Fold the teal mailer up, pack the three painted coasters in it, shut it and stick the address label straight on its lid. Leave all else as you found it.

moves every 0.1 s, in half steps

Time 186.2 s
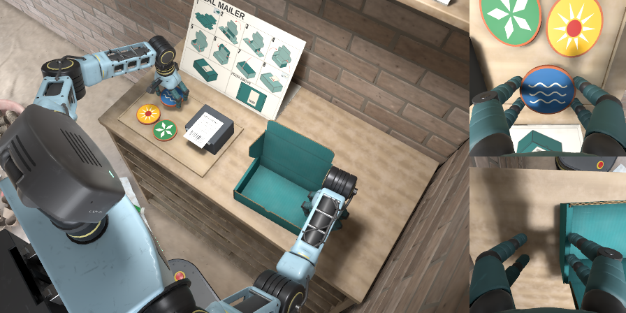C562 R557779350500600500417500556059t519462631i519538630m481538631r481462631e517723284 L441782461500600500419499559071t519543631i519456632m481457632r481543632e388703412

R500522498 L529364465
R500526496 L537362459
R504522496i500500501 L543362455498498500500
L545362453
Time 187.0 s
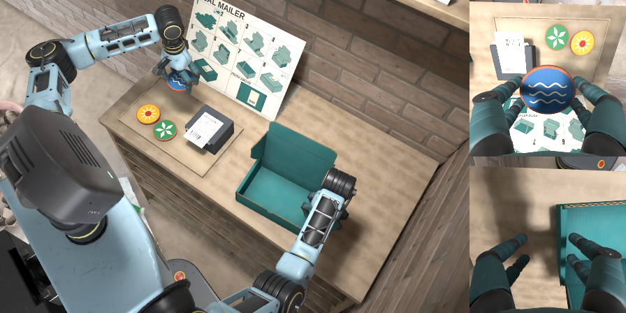C562 R557778349500600500417500556059t519463631i519538631m481538631r481463631e517723284 L456742443500600501419500558071t519543631i519456632m481457632r481543632e384692415

R487450472t500504500i500494500m500493500r500507500 L587470389498498500500e558524508
R481450463t500505500i500496500m500496500r500505500 L588486381
R479452455502500500500t500502500i500497500m500497500r500503500 L588492379500498500500
R481454457508500496500t500507499i500490498m500490498r500510498 L586496377
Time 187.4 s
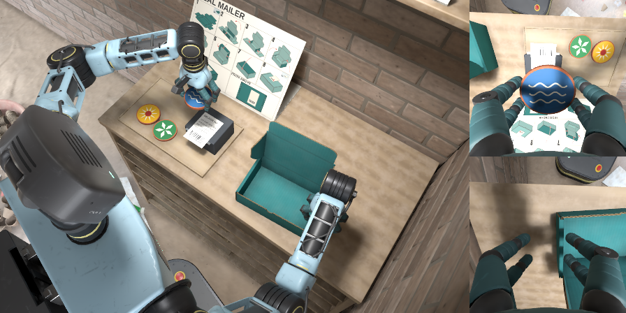C562 R555770344501600501417500556050t519467631i519533631m481533631r481468631e517726278 L471739424499600500418499558071t519543631i519456632m481457632r481543632e394697416

R491460464518500489500t500502500i500496500m500497500r500503500 L588496379
R499464476527500483500t500507499i500490498m500490498r500511498 L588498379i501522498m501522498r501478498e596522493
R506470486533500479500t500501500i500498500m500498500r500502500 L588498379498498498500i501522498m501522498r501478498e598504493
R512474494537500475500t500506499i500491498m500491498r500509498 L588498381i501522498m501522498r501478498e602492491
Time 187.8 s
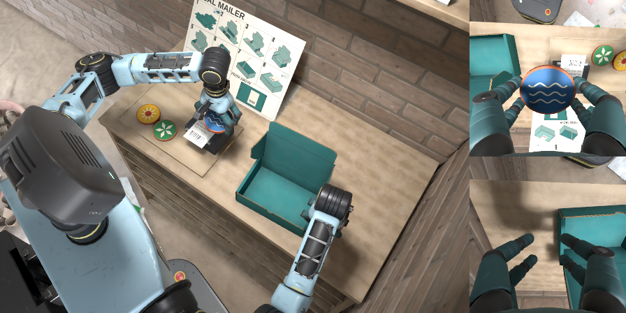C562 R555764340511598516417500556037t519473630i519526630m481526630r481476630e514731267 L486739404499600500418499557071t519543631i519456632m481457632r481543632e410701414

R514478498539500475500t500501501i500499501m500499501r500501501 L592498385i501522498m501522498r501478498e608482487
R514480500539498475500t500507499i500491498m500491498r500509498 L599498391500498498500i501522498m501522498r501478498e615486474
R510486500529498481500t500501501i500499501m500499501r500501501 L607498401i501522498m501522498r501478498e623490460
Rt500500501i500503501m500503501r500496501 L613498408i501522498m501522498r501478498
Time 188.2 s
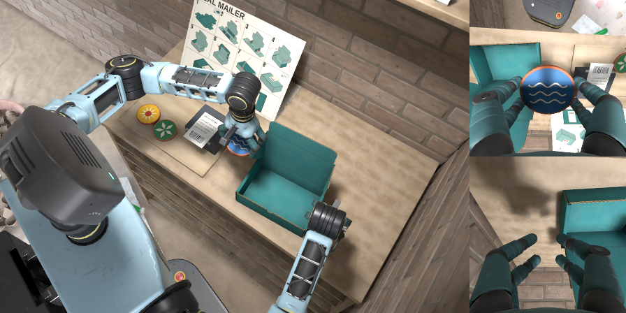C562 R557761341523591535417500555027t519477630i519520630m481520629r481481629e510734258 L502739387499600500417499556071t519543631i519456632m481457632r481543632e429699411

Rm500505502r500494502 L617498414i501522498m501522498r501478498
Ri500504501 L617504418i501522498m501522498r501478498
L606526427500498498500i501522498m501522498r501478498
L590552437i501522498m501522498r501478498
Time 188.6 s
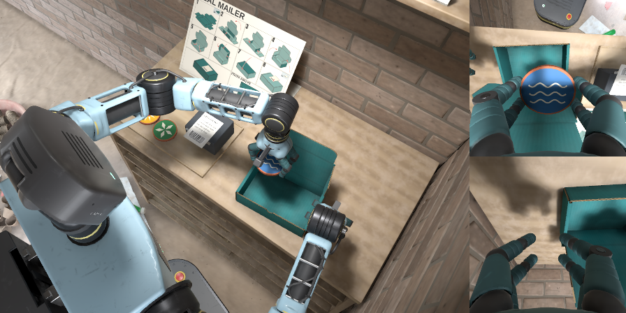C562 R558761341524590536417500555033t519475631i519525631m481525631r481476631e510734256 L522742373499600500417499555071t519543631i519456632m481457632r481543632e448698398

L559582458i502522498m502522498r502478498
R496498500 L529602479i502522498m502522498r502478498
L508614494i502522498m502522498r502478498
L500616502i502522498m502522498r502478498
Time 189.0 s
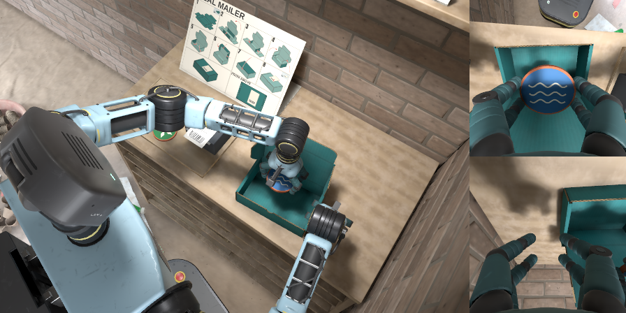C562 R558761341524590536417500555033t519475631i519525631m481525631r481475631e510734256 L528758369499600500417499555071t519543631i519456632m481457632r481543632e454702390

L496608502i502522498m502522498r502478498
L496590502i502522498m502522498r502478498
L496560502i502522498m502522498r502478498
Lt499487499i502522497m502522497r502478497
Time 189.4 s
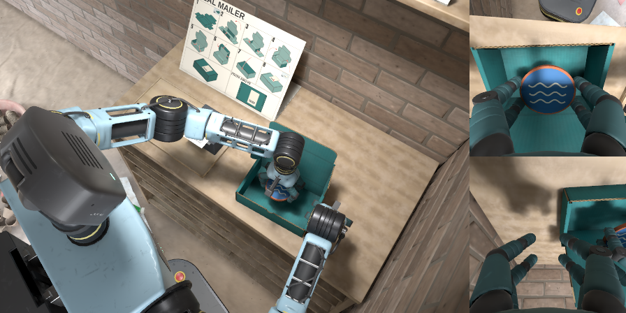C562 R558761341524590536417500555033t519475631i519525631m481525631r481475631e510734256 L528772369499600500417499555071t519543631i519456632m481457632r481543632e454707386

Li502522497m502522497r502478497
L494502502i502522498m502522498r502478498
Li502522498m502522498r502478498
Li502522498m502522498r502478498
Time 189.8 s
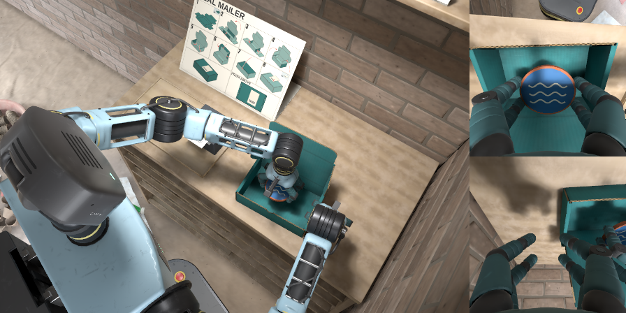C562 R558761341524590536417500555033t519475631i519525631m481525631r481475631e510734256 L527773369500600500417500555071t519544631i519456632m481457632r481543632e453708386

Li502522498m502522498r502478498
Li502522498m502522498r502478498
R496498502 L496498500i502522498m502522498r502478498
Li502522498m502522498r502478498
Li502522498m502522498r502478498
Li502522498m502522498r502478498
Li502522498m502522498r502478498
Li502522498m502522498r502478498
Li502522498m502522498r502478498
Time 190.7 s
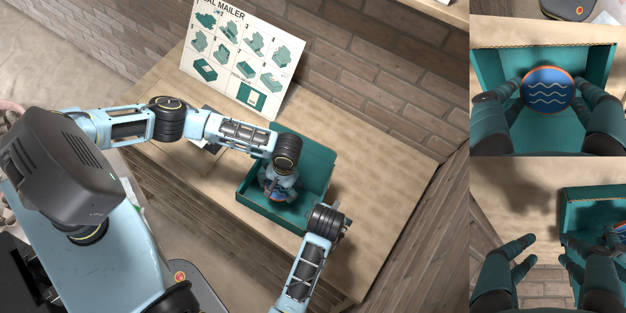C562 R558761341524590536417500555033t519475631i519525631m481525631r481475631e510734257 L527773370500600500417500555071t519544631i519456632m481457632r481543632e453708386

L500512500i502522498m502522498r502478498
L502538498500498500500i502522498m502522498r502478498
L506562498500496500500i502522498m502522498r502478498
L506576496500494500500i502522498m502522498r502478498
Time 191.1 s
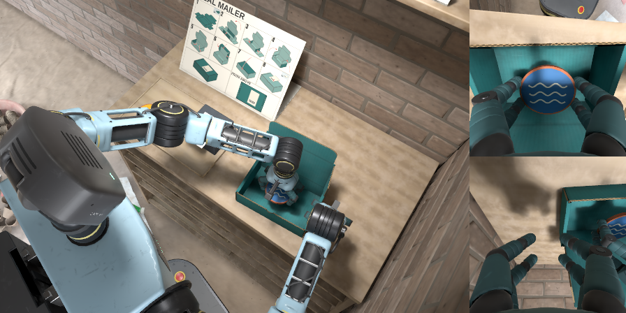C562 R557761341524590536417500555033t519475631i519525631m481525631r481475631e510734257 L528780369499600500416499554071t519544631i519456632m481457632r481543632e454709383

L506578496i502522498m502522498r502478498
L506572496500496498500i502522498m502522498r502478498
L504560496i502522498m502522498r502478498
L500546498i502522498m502522498r502478498
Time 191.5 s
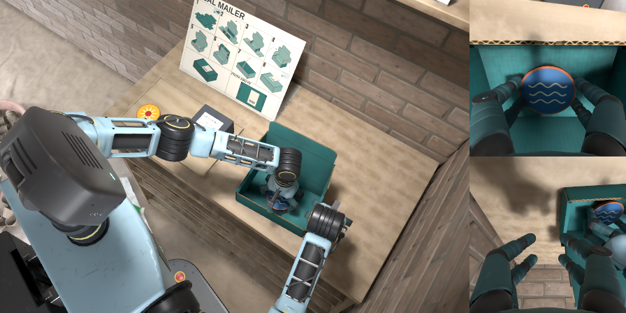C562 R558761341524590536417500555033t519475631i519525631m481525631r481475631e510734257 L530792369499600500415500552071t519544631i519456632m481457632r481543632e457711375

L498530498i502522498m502522498r502478498
Li502522498m502522498r502478498
Li502522498m502522498r502478498
L496500500i502522498m502522498r502478498
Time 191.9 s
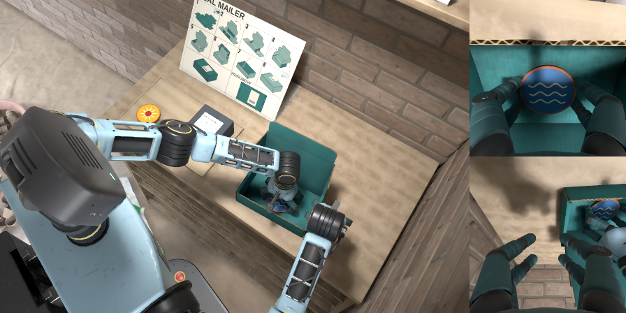C562 R558761341524590536417500555033t519475631i519525631m481525631r481475631e510734257 L530795369500600500415500552071t519544631i519456632m481457632r481543632e458711371

Li502522498m502522498r502478498
Li502522498m502522498r502478498
L496498500500498500500t499490500i502517499m502517499r502484499
R498500500 Lt500497500i501506500m501506500r501494500
Lt500501500i500499500m500499500r500501500
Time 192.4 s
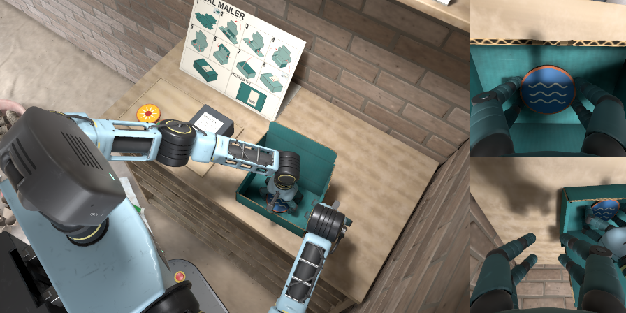C562 R558761341524590536417500555033t519475631i519525631m481525631r481475631e510734257 L530795369500600500414500552073t519545631i519456631m481457632r481544631e458711371

Lt500503500i500497500m500497500r500503500
Lt500505500i500495500m500495500r500505500
Lt500505500i500494500m500494500r500505500
Li500496500
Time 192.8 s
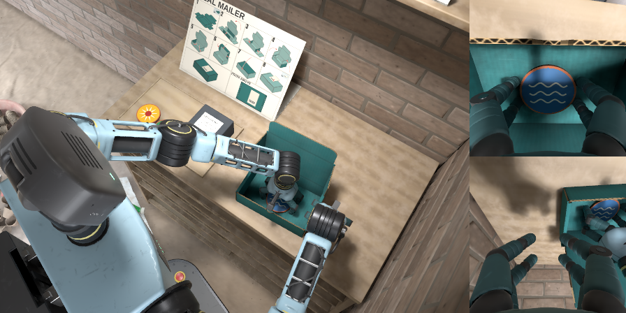C562 R558761341524590536417500555033t519475631i519525631m481525631r481475631e510734257 L530795369500600500414500552083t519550631i519451632m481452632r481549632e458711371

Lt500501500i500498500
L496490500t500501500i500499500r500502500
L498452500
L498406500t500502500i500498500m500498500r500502500
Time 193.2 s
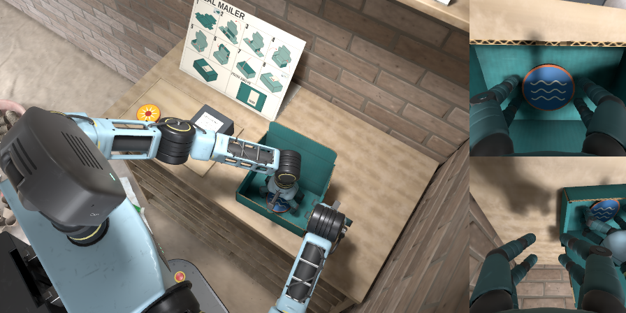C562 R558761341524590536417500555033t519475631i519525631m481525631r481475631e510734257 L530791369500600500414500552085t519551631i519449632m481450632r481550632e458711373

L496372500
L494358502t500501500
L496354500e496456552
L496352502
